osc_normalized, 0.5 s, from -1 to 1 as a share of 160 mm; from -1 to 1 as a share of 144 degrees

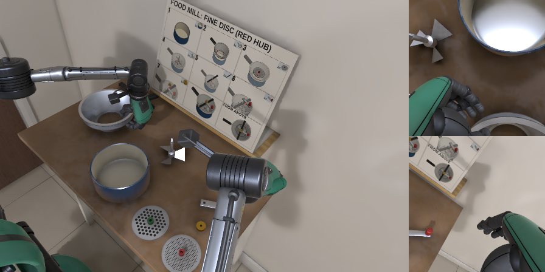R 462 -377 310, 0 0 -100, 100 0 0, 96, tips 15 -12 123, 21 106 124, 4 106 125, -13 107 122, -28 104 102. L 560 140 85, -10 69 -72, -11 71 70, 24, tips 15 -27 124, 21 -66 126, 4 -66 126, -12 -67 121, -28 -69 109. Base. Camera 152 -478 804, 55 39 -74, 65 -75 10

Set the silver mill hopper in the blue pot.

[0.000, 0.000, 0.000, 0.000, 0.000, 0.000, -1.00, 0.000, 0.000, 0.000, 0.000, 0.000, 0.000, 0.000, 0.000, 0.000, 0.000, 0.000, 0.000, 0.000, 0.000, 0.000, 0.034, 0.116, -0.076, -0.002, 0.002, 0.000, 0.49, 0.000, 0.000, 0.000, 0.000, 0.000, 0.000, 0.000, 0.000, 0.000, 0.000, 0.000, 0.000, 0.000, 0.000, 0.000, 0.000, 0.000, 0.000]
